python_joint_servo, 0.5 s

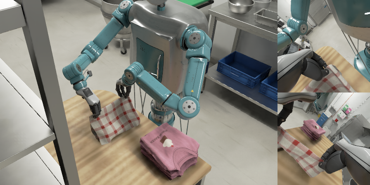R joints 60 6 -46 70 71 -78 -47, 512 39 944, 0 8 -100, -1 100 8, 1, tips 16 42 122, 20 58 125, 3 58 125. L joints 49 30 -58 125 65 -82 -12, 323 32 943, 0 7 -100, 0 100 7, 0, tips 17 -42 122, 21 -57 124, 4 -56 124. Torso joints 334. Base. Camera 1019 901 1848, -53 -58 -62, -74 67 0
right.servo_j([1.041, 0.097, -0.800, 1.229, 1.234, -1.367, -0.818])
right.gripper.move(0.001)
right.move_thumb(0.016, 0.042, 0.122)
right.move_index(0.020, 0.058, 0.125)
right.move_middle(0.003, 0.058, 0.125)
left.servo_j([0.852, 0.519, -1.005, 2.190, 1.135, -1.438, -0.215])
left.gripper.move(0.000)
left.move_thumb(0.017, -0.042, 0.122)
left.move_index(0.021, -0.057, 0.124)
left.move_middle(0.004, -0.056, 0.124)
torso.move(0.334)
base.move(0.000, 0.000, 0.000)

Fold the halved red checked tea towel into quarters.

right.servo_j([0.977, 0.173, -0.774, 1.262, 1.260, -1.352, -0.893])
right.gripper.move(0.000)
right.move_thumb(0.019, 0.062, 0.113)
right.move_index(0.020, 0.042, 0.118)
right.move_middle(0.004, 0.050, 0.121)
left.servo_j([0.844, 0.417, -1.081, 2.104, 1.037, -1.422, -0.200])
left.move_thumb(0.018, -0.062, 0.113)
left.move_index(0.020, -0.043, 0.119)
left.move_middle(0.004, -0.051, 0.121)
